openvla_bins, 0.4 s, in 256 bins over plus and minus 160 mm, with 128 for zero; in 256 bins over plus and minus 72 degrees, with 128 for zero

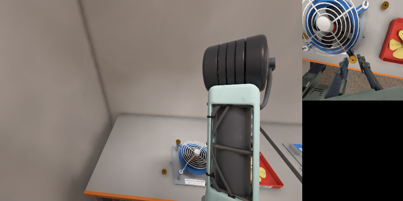R 332 361 620, 0 82 58, 92 -22 31, 35. Base. Camera 1575, 0 -81 -58

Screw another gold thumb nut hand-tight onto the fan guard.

128 128 129 128 53 75 65 128 128 128
